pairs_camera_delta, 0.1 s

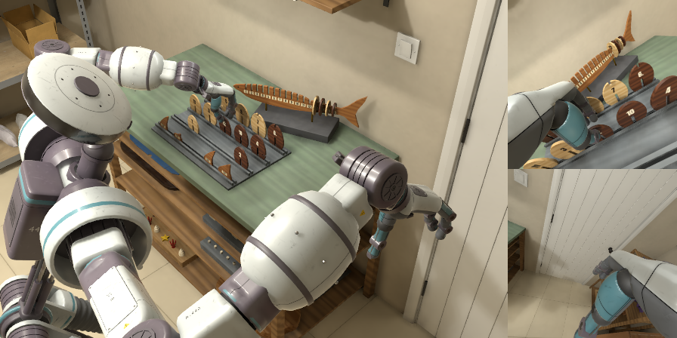R 293 134 1123, 3 76 65, 91 -29 29, 119, tips 21 -14 152, 30 130 154, 6 130 155. L -107 -198 2159, 9 74 66, -75 49 -45, 18, tips 22 -39 153, 29 -76 155, 6 -78 155. Base. Camera 1360, -3 -76 -65

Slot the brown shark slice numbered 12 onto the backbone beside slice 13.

L: position x=+1 y=+5 z=+5 grip=-8 thumb thumb_x=+0 thumb_y=-4 thumb_z=+0 index index_x=+0 index_y=+6 index_z=+0 middle middle_x=+0 middle_y=+5 middle_z=+0 | base forward=+0 left=+0 turn_left=+0.0
